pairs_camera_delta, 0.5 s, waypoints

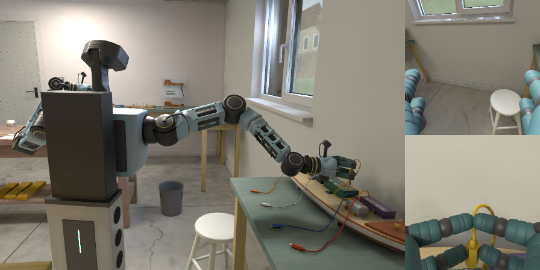R 530 112 923, 100 5 0, 0 15 -99, 0, tips 19 -6 110, 19 8 110, -19 13 109, -19 -13 109. L -508 -209 1386, 87 15 47, 41 30 -86, 112, tips 19 66 131, 19 -66 131, -19 -66 131, -19 66 131. Camera 476, 2 -98 -22

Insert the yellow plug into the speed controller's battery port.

R: position x=-1 y=+12 z=+4 rotation rx=+0.0 ry=-0.1 rz=+0.0 thumb thumb_x=+0 thumb_y=+3 thumb_z=-2 index index_x=+0 index_y=-6 index_z=-3 middle middle_x=+0 middle_y=-4 middle_z=-2 ring ring_x=+0 ring_y=+4 ring_z=-2 | L: position x=+0 y=+0 z=+0 rotation rx=+0.0 ry=+0.1 rz=-0.1
